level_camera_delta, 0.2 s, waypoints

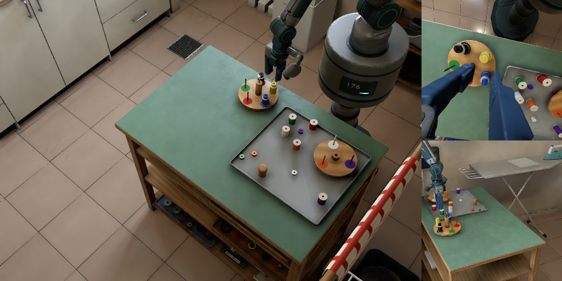R 218 1360 1277, 0 100 1, 70 1 -72, 35. Base. Camera 2331, -3 81 58, 100 4 0

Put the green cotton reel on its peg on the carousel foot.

R526511451499501499504
